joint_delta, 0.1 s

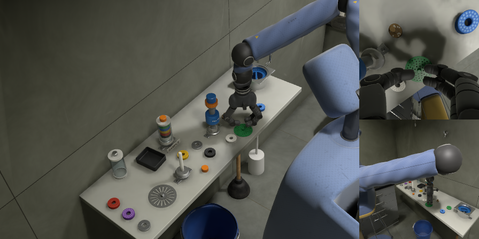R joints 109 37 -118 117 -69 6 -73, 668 -172 32, 0 0 -100, -48 -88 0, 18, tips 0 -21 158, 15 20 160, -15 20 160. Torso joints 622. Camera -413 713 1350, 65 -35 -67, -55 -83 -10

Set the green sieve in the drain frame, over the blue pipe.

R483503497498512480495501t500500500i500500500m500500500
